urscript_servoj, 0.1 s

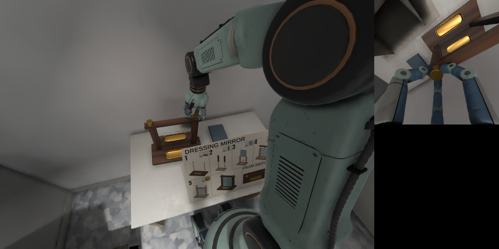R joints -3 12 106 -1 53 -16, 437 26 268, 0 0 -100, 94 35 0, 21, tips 0 -18 146, 16 7 145, -14 12 146. Torso joints 258. Base. Camera 45 188 758, 58 -18 -80, -30 -96 0
servoj([-0.0608, 0.2134, 1.8524, -0.0172, 0.9240, -0.2840])
rq_move(218)
set_thumb([0.000, -0.018, 0.146])
set_index([0.016, 0.007, 0.145])
set_middle([-0.014, 0.012, 0.146])
set_torso([0.258])
set_base([0.000, 0.000, 0.0000])

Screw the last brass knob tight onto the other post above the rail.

servoj([-0.0610, 0.2101, 1.8546, -0.0205, 0.9220, -0.0147])
rq_move(245)
set_thumb([0.000, -0.005, 0.139])
set_index([-0.002, 0.004, 0.137])
set_middle([-0.003, -0.006, 0.136])
set_base([0.000, 0.000, -0.0002])
